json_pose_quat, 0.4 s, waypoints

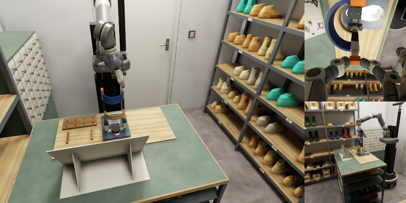R 642 44 362, -3 25 -97, -100 1 3, 19, tips 0 -23 176, 30 95 177, 0 19 177, -30 94 177. Base. Camera 1594 -71 858, -80 25 -55, 27 96 4
{"arm": {"position": [0.642, 0.044, 0.362], "rotation": [0.077, -0.698, 0.706, 0.097], "gripper": 0.019, "thumb": [0.000, -0.023, 0.176], "index": [0.030, 0.095, 0.177], "middle": [0.000, 0.019, 0.177], "ring": [-0.030, 0.094, 0.177]}, "base": [0.000, 0.000, 0.000]}

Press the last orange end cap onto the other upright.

{"arm": {"position": [0.636, 0.045, 0.346], "gripper": 0.004, "thumb": [0.000, -0.001, 0.167], "index": [0.030, 0.094, 0.177], "middle": [0.000, -0.013, 0.161], "ring": [-0.030, 0.092, 0.177]}}
